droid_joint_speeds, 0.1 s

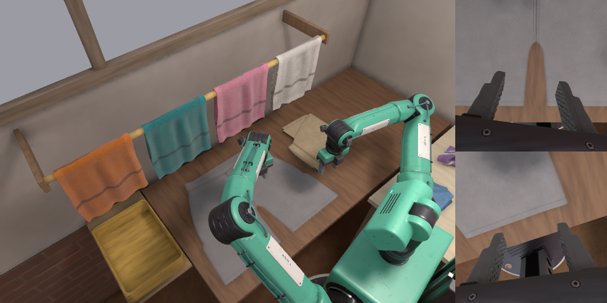R joints 120 61 -95 132 -66 96 -89, 389 -250 213, 0 0 -100, -33 -95 0, 59. L joints 130 8 -121 88 132 -74 43, 564 -21 216, -1 1 -100, -32 -95 -1, 59. Torso joints 465. Base. Camera 96 563 1258, 47 -44 -76, -72 -70 -4

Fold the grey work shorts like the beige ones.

[-0.17, 0.21, -0.05, 0.20, -0.21, -0.08, -0.55, 0.50, -0.14, -0.40, -0.09, -0.30, 0.12, 0.14, 0.57, 0.50, -0.010, 0.000, 0.000, 0.00]
